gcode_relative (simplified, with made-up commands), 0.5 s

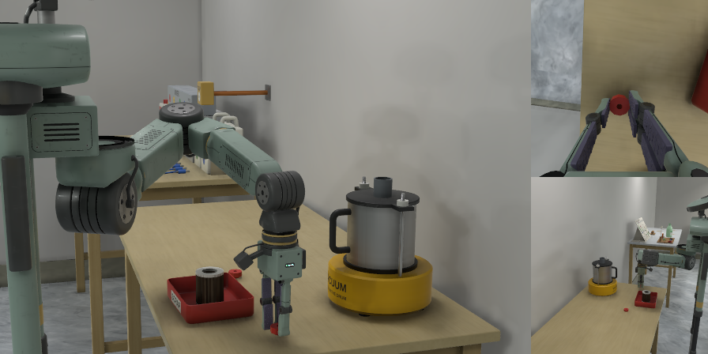R 540 -44 37, 0 0 -100, -16 99 0, 29. Base. Camera 153 -1314 557, 27 95 -19, 96 -27 0

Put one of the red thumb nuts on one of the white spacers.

G91 G1 X23.9 Y4.8 Z71.7 A0.0 B-0.3 C51.6 S23.6
